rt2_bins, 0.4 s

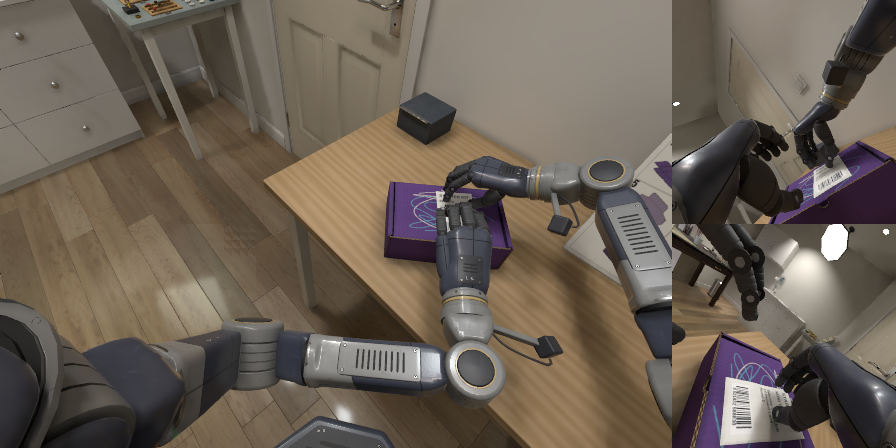R 599 -130 886, 14 45 -88, 26 84 47, 22, tips 8 24 125, 21 61 125, 4 60 126, -13 62 122, -27 63 109. L 474 -124 932, 82 6 -57, -57 -3 -82, 54, tips 15 -12 124, 21 -81 126, 4 -81 125, -12 -81 121, -28 -84 109. Base. Head 12 52. Camera 107 13 1385, 60 13 -79, 21 -98 0

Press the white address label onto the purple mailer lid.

0 113 128 130 128 128 128 204 132 133 128 128 128 128 128 128 128 128 128 128 128 128 128 110 200 143 126 159 101 111 128 128 128 128 128 128 128 128 128 128 128 128 128 128 128 128 128 128 128 128
